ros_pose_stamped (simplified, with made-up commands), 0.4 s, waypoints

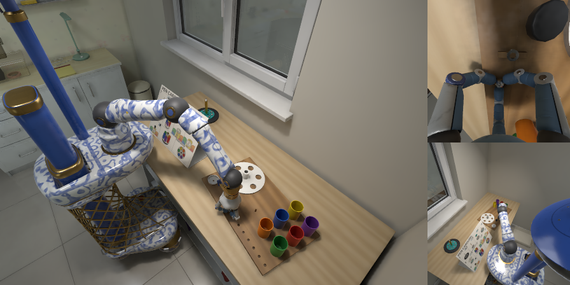R 304 -529 751, 1 0 -100, 78 -63 0, 16, tips 0 -14 132, 14 9 132, -14 8 132. Base. Camera -60 -869 1675, 45 55 -70, 78 -63 0
pose: {position: {x: 0.3044, y: -0.5287, z: 0.7510}, orientation: {x: 0.902, y: 0.432, z: 0.005, w: 0.000}}
gripper: {position: 0.0155}
thumb: {thumb_x: 0.0000, thumb_y: -0.0144, thumb_z: 0.1321}
index: {index_x: 0.0141, index_y: 0.0086, index_z: 0.1322}
middle: {middle_x: -0.0140, middle_y: 0.0085, middle_z: 0.1321}
base: {forward: 0.0000, left: 0.0000, turn_left: 0.000}

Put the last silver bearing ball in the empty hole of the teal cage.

pose: {position: {x: 0.3047, y: -0.5277, z: 0.7492}, orientation: {x: 0.901, y: 0.433, z: 0.007, w: 0.001}}
gripper: {position: 0.0000}
thumb: {thumb_x: 0.0000, thumb_y: -0.0118, thumb_z: 0.1304}
index: {index_x: 0.0094, index_y: 0.0055, index_z: 0.1301}
middle: {middle_x: -0.0092, middle_y: 0.0057, middle_z: 0.1300}
base: {forward: 0.0000, left: 0.0005, turn_left: 0.000}
